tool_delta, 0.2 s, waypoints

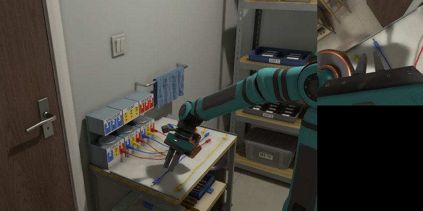R 22 698 1048, -42 85 -32, -61 0 79, 20. Base. Camera 769, -1 39 92, 100 2 0

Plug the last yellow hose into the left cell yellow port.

R489460502513500478500 B500500500
